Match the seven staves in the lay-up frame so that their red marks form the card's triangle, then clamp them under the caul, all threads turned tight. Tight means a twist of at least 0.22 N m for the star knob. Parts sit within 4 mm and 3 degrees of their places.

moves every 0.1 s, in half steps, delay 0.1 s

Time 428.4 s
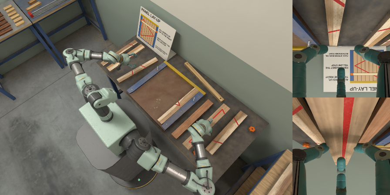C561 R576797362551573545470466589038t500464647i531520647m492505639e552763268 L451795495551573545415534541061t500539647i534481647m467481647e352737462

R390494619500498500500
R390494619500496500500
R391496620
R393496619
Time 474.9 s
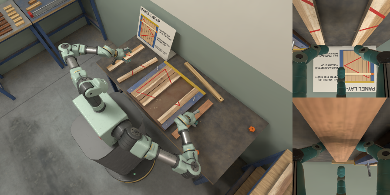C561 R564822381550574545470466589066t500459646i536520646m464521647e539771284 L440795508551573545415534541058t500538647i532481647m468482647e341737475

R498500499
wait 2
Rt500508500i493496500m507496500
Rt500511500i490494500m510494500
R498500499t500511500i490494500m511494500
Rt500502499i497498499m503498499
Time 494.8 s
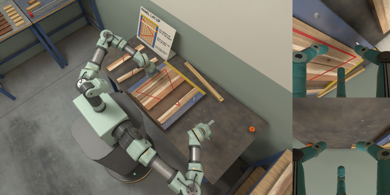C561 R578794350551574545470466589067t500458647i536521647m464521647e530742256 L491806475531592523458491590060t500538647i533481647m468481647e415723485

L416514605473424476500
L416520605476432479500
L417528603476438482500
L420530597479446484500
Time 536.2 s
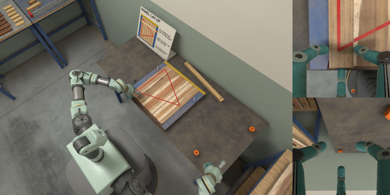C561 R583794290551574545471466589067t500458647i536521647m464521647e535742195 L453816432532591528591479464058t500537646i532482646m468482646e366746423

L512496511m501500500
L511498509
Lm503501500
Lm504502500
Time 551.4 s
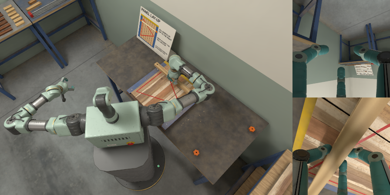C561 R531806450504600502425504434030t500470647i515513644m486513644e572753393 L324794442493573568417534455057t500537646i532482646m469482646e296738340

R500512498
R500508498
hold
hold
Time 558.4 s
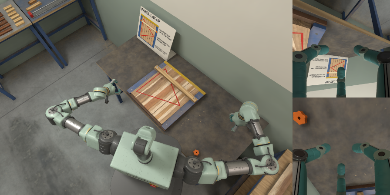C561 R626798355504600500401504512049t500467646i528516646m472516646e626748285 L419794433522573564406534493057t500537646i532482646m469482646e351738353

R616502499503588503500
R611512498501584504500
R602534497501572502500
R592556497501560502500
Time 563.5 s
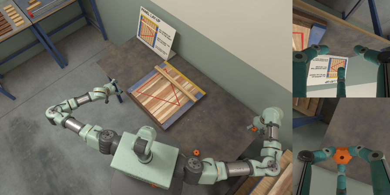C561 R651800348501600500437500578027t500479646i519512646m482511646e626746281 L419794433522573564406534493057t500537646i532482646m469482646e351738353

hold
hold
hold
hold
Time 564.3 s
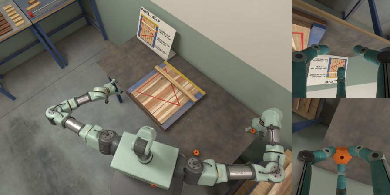C561 R647796344500600500437500578027t500479646i519512646m482511646e626743276 L419794433522573564406534493057t500537646i532482646m469482646e351738353

hold
R463494529502464499500
R426494563502430499500
R393492591502400499500
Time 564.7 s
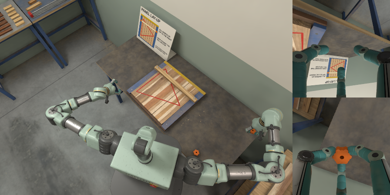C561 R646796344500600500435500576027t500479646i519511646m482511646e626743277 L419794433522573564406534493057t500537646i532482646m469482646e351738353

R380494602500390500500
R377496605500388500500
R377498605500386500500
R376500603500386500500m516489491
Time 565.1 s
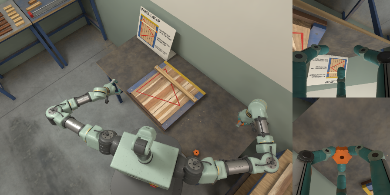C561 R627795361500600500403500523027t500479646i519511646m482511646e624748294 L419794433522573564406534493057t500537646i532482646m469482646e351738354

R376502603500386500500
R376502603500388500500
R376502603500388500500
R376502603503388501500e429540627
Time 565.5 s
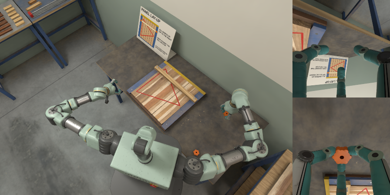C561 R610796376500600500405500470027t500479646i519511646m482511646e620752308 L419794433522573564406534493057t500537646i532482646m469482646e351738353

R376502603503388501500
R376502603503388501500
R378504600502388499500e406518621
R381506597502392499500e404508610
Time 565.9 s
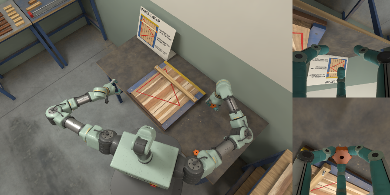C561 R589797394499600500446500416027t500479646i519511646m482511646e605758331 L419794433522573564406534493057t500537646i532482646m469482646e351738353

R389510590502396499500e403506600
R400516580500406500500
R415520567500420500500
R443516544502444499500
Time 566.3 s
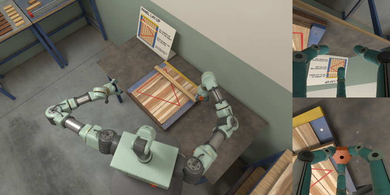C561 R573798408499600500492499400027t500479646i519511646m482511646e594759343 L419794434522573564406534493057t500537646i532482646m469482646e351738353

R469510521
hold
hold
hold
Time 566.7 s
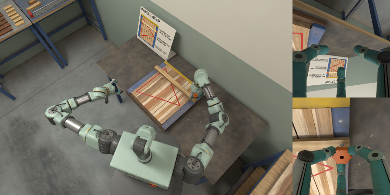C561 R566801413500600500516500401027t500479646i519511646m482511646e586761348 L419794433522573564406534493057t500537646i532482646m469482646e351738353

hold
R499502498
R499508498
R501510497m515488491
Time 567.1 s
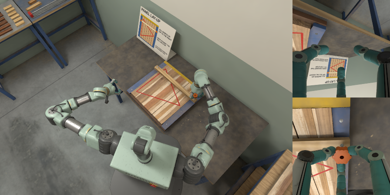C561 R566801413500600500516500401027t500479646i519511646m482511646e586761348 L419794433522573564406534493057t500537646i532482646m469482646e351738353

R501510496
R503508495
R501508496
R501508497
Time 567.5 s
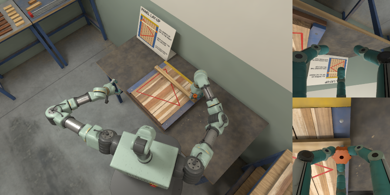C561 R566803413500600500516500401027t500479646i519511646m481510646e585763348 L419794433522573564406534493057t500537646i532482646m469482646e351738353

R501508497
hold
R501504496
hold
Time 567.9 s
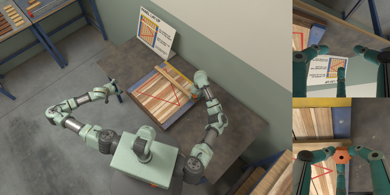C561 R566804414500600500516500401027t500479646i519511645m481510646e585764348 L419794433522573564406534493057t500537646i532482646m469482646e351738353

hold
R503502495
R502502493
R500502494i485489492m516490491
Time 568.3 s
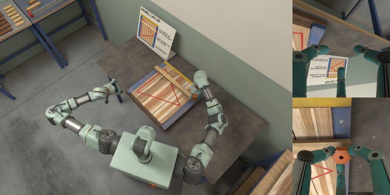C561 R566804414500600500516500401027t500478646i519511645m481510646e585764348 L419794433522573564406534493057t500537646i532482646m469482646e351738353

R499502496
R499502498
R503502501
R504502499
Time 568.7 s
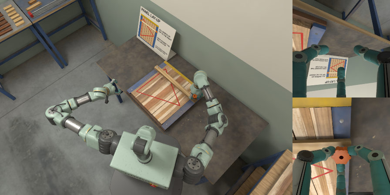C561 R565804414500600500516500401027t500478646i519510645m482510645e585764348 L419794433522573564406534493057t500537646i532482646m469482646e351738353

R505502496
hold
R503502495
hold
hold
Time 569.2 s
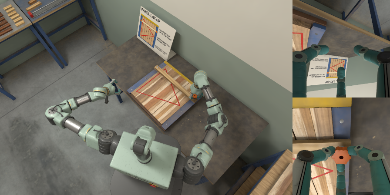C561 R566804414500600500516500401027t500478646i519510645m482510645e585764348 L419794433522573564406534493057t500537646i532482646m469482646e351738353

R503486495
R504472494i486489493
R504470494
hold
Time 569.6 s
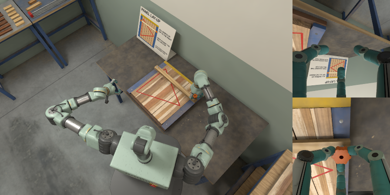C561 R566802413500600500516500401027t500478646i519510646m482510645e586762348 L419794434522573564406534493057t500537646i532482646m469482646e351738353

hold
hold
hold
Rt500516493i485488492m515490492
hold
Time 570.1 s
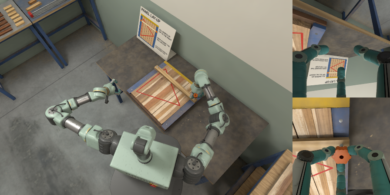C561 R566801413500600500516500401027t500478646i520510646m482510645e586761348 L419794433522573564406534493057t500537646i532482646m469482646e351738353

hold
hold
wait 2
R501502496
R501508496499500498500
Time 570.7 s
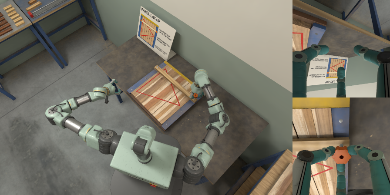C561 R566801413500600500516500401027t500478646i520510646m482510645e586761348 L419794433522573564406534493057t500537646i532482646m469482646e351738353

R501512496
R501512496
R501510496
R501510496
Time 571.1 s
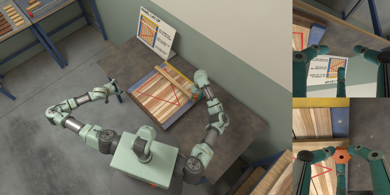C561 R566803413501600500516500401027t500478646i520510646m482510645e586762348 L419794433522573564406534493057t500537646i532482646m469482646e351738353

R501508497
R501508497m514489492
hold
hold
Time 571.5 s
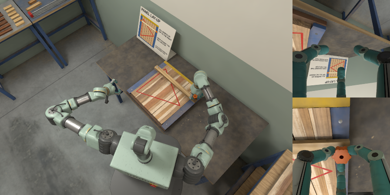C561 R566804413501600500516500401027t500478646i520510646m482510645e585763348 L419794433522573564406534493057t500537646i532482646m469482646e351738353

hold
R501498496
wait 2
R501506496
R501512497501506502500
R501514497501544502500
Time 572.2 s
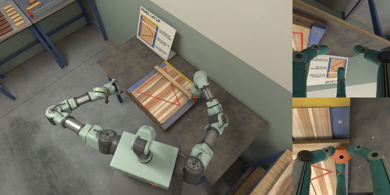C561 R566805413501600500516500401027t500478646i520510646m482510645e585764348 L419794433522573564406534493057t500537646i532482646m469482646e351738353

R501508497501586502500e500498500
R501502496500622500500e507484502
R501498496500640500500
R501498496500646500500t501516493i484490492m513488492
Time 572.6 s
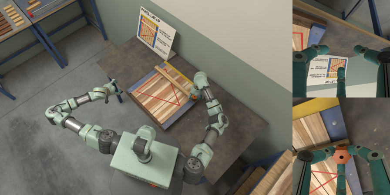C561 R566807413500600500482500402027t500478646i520510646m482510645e586764347 L419794433522573564406534493057t500537646i532482646m469482646e351738353

R501498496500648500500
R501498496500648500500e507480502
R501498496501648502500
R499498496501650502500
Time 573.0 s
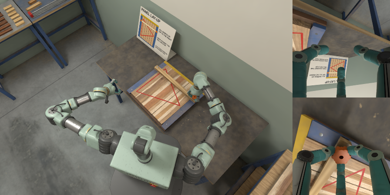C561 R566807413501600500418500443027t500478646i519510646m481510645e589760347 L419794434522573564406534493057t500537646i532482646m469482646e351738353

R499498496501650502500
R499498496500650500500
R499498496500648500500
R499498496500648500500
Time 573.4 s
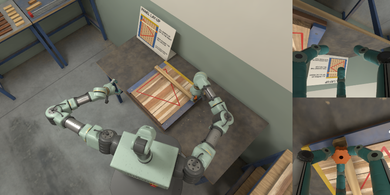C561 R566807413500600500402500520027t500478646i519510645m481509646e590756347 L419794433522573564406534493057t500537646i532482646m469482646e351738353

R499498496501648502500
R499498496501648502500e501482504
R501498497501650502500i487489492m515490492
R499498498500650500500
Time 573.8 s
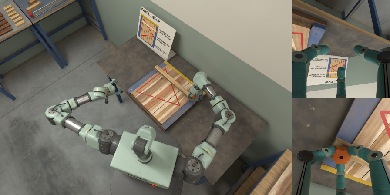C561 R566807413500600500446500584027t500478646i518510645m481509646e592751347 L419794433522573564406534493057t500537646i532482646m469482646e351738353

R499498498502650499500
R499498496502648499500
R499498496502648499500
R499498498500648500500
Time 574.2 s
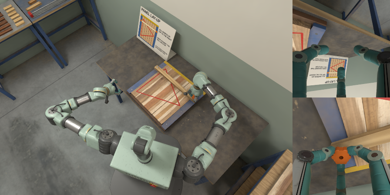C561 R566807413501600500532500595027t500478646i519510645m481510646e593746348 L419794433522573564406534493057t500537646i532482646m469482646e351738353

R499498498500648500500
R499498498500648500500
R501498497502648499500
R501498497502650499500
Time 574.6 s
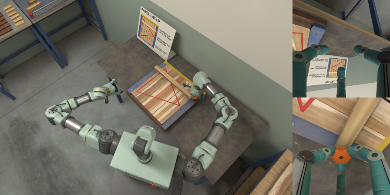C561 R566807413500600499590500543027t500479646i519510645m481511646e593742348 L419794433522573564406534493057t500537646i532482646m469482646e351738353

R501498497502642499500
R501498497500606500500
hold
hold
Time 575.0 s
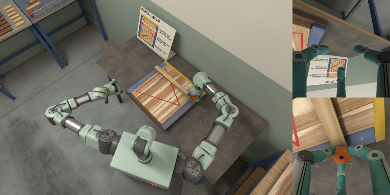C561 R566807413500600500598500479027t500479646i519510645m481511646e593738349 L419794433522573564406534493057t500537646i532482646m469482646e351738353

hold
hold
Rm514488492
R501498496502500499500t500512495i489491495m510490495
Rt500504498i496497498m504497498
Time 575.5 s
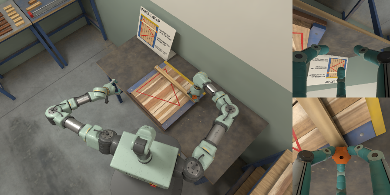C561 R566807413500600499595500469027t500479646i519510645m481511646e593738349 L419794433522573564406534493057t500537646i532482646m469482646e351738353

Rt500499500i501500500m499500500
R501500497502500499500t500498500i502501500m498501500
R501500497501500497500t500497500i502501500m497501500
Rt500496500i503502500m496502500
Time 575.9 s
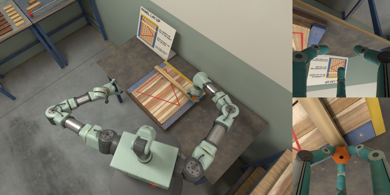C561 R566807413500600500595500469031t500476646i521512646m480512646e593738348 L419794433522573564406534493057t500537646i532482646m469482646e351738353

R499496498501500497500t500487500i511507500m489506500
R499488498
R501476496502500499500
R501454496
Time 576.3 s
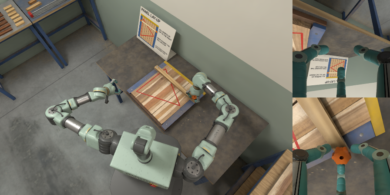C561 R566807413502600501595499469050t500466646i529516646m472516646e593737348 L419794433522573564406534493057t500537646i532482646m469482646e351738353

R503438495
R501446497
hold
hold
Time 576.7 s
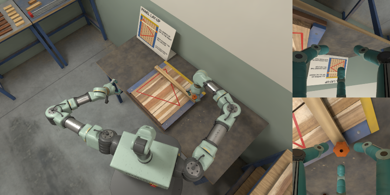C561 R566799413502600501595499469057t500463646i532518646m469518646e594732348 L419794433522573564406534493057t500537646i532482646m469482646e351738353

R501494497
hold
hold
B500500498
B499501492
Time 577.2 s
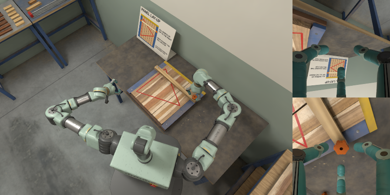C561 R566798413502600501595499469058t500463646i532519646m469518646e594732348 L419794434522573564406534493057t500537646i532482646m469482646e351738353

B498501482
B497502472
B496503462
B494504453
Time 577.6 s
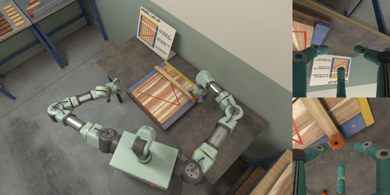C561 R571798409502600501593499464058t500463646i532519646m469518646e596732342 L425794436525573563406534497057t500537646i532482646m469482646e354738359

B493504445
B493504438
B493505431
B492506425
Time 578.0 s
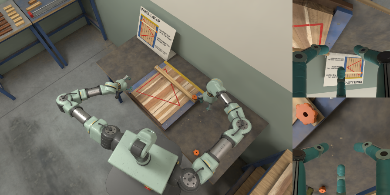C561 R586798392502600501587499451058t500463646i532519646m469518646e601732323 L446794440534573559407534511057t500537646i532482646m469482646e364737375

B491506421
B491506418
B490507415
B490507413
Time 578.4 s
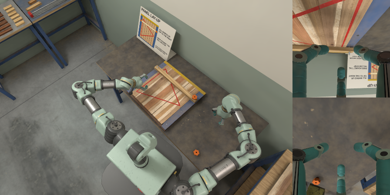C561 R605798360502600500572499431058t500463646i532519646m469518646e602732285 L482794442548573548412534534057t500537646i532482646m469482646e389738401

B490507413
B491507415
B491506417
B491506421
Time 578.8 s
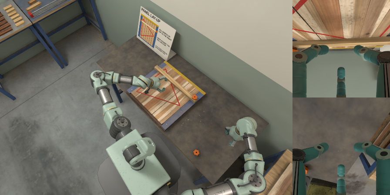C561 R615798329502600500555499417058t500463646i532519646m469518646e596732260 L512794435557573537422534552057t500537646i532482646m469482646e409738414

B492506426
B492505431
B493504438
B494504445
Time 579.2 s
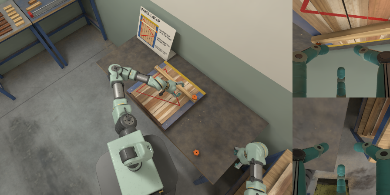C561 R617798297502600500536499407058t500463646i532519646m469518646e585732234 L540794423564573524435534568057t500537646i532482646m469482646e435738424

B495504454
B496503463
B497502472
B498501482
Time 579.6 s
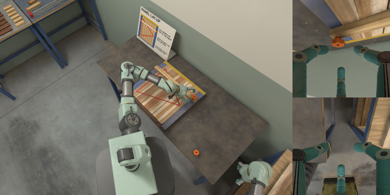C561 R615798275502600499522499402058t500463646i532519646m469518646e573732217 L557794411566573515446534577057t500537646i532482646m469482646e455738428

B499501491
hold
hold
hold
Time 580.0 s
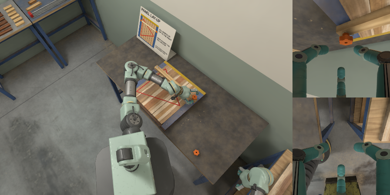C561 R615798271502600499520499402058t500463646i532519646m469518646e572732215 L560794409567573513448534578057t500537646i532482646m469482646e457738428

hold
hold
R491496472498470491500t500503500i498499500m501499500 L500504447488486510500t500497500i498501500m502501500
R486494446497440483500t500502500i497498500m503499500 L504510397473470521500t500496499i495503499m505503499
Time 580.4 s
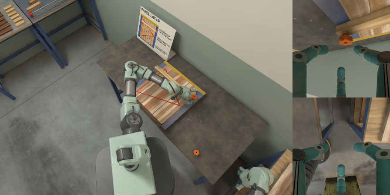C561 R615798271502600499522498402057t500463646i532518646m469518646e572732214 L560795408566574513446535577057t500537646i532482646m469482646e457738428

R480494425494416476500t500507498i491495498m509495498 L505514352464458530500t500498500i498501500m501501500
R478494414495406475500t500502500i498499500m502499500 L506512336462452535500t500494499i492504498m508505498
R478494412491404474500t500507498i492496498m508495498 L502508331464450536500t500501501i501500501m499500501
R476494414487402473500t500497501i503502501m496502501 L501502331466448536500t500501501i502499501m498499501e685516451
